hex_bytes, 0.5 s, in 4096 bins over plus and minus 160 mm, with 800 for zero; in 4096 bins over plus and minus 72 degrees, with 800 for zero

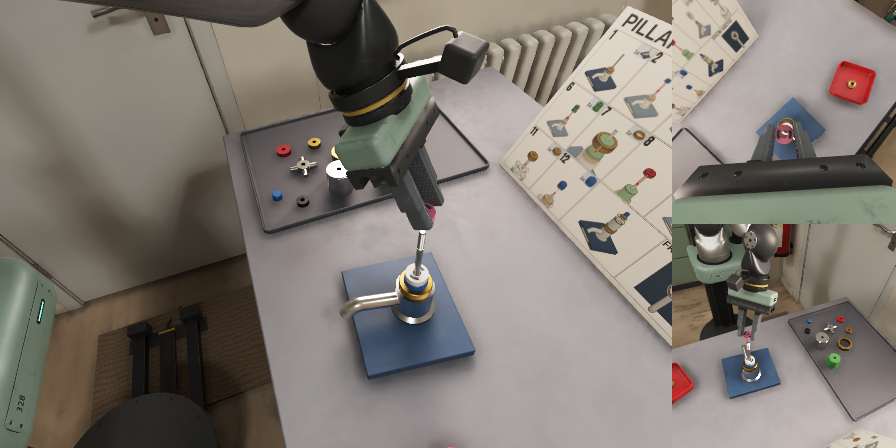R 68 301 270, 39 90 -20, -46 0 -89, 26. Base. Camera 530, -7 76 64, 100 9 0

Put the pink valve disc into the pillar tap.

7DE8188AD7FD7F6805FF3800800800
